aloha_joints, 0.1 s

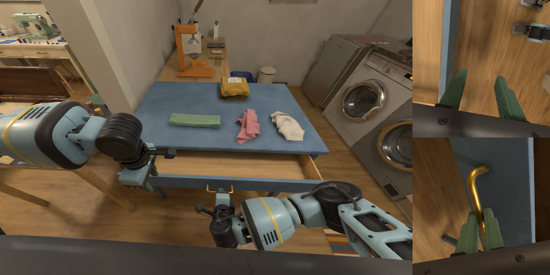R joints 77 18 -114 108 -6 -93 22, 418 -47 718, 79 -2 -61, 61 1 79, 10. L joints 114 49 -97 132 85 -85 -9, 368 185 916, 0 0 -100, -100 3 0, 40. Torso joints 427. Base. Head 3 48. Camera 183 4 1334, 67 3 -74, 5 -100 0
[1.986, 0.861, -1.688, 2.296, 1.479, -1.477, -0.166, 0.37, 1.349, 0.307, -1.989, 1.886, -0.112, -1.618, 0.391, 0.09, 0.427, 0.000, 0.000, 0.000, 0.052, 0.838]

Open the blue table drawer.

[1.984, 0.862, -1.690, 2.299, 1.476, -1.476, -0.163, 0.37, 1.319, 0.297, -2.011, 1.931, -0.133, -1.676, 0.412, 0.00, 0.428, 0.000, 0.000, 0.000, 0.052, 0.838]
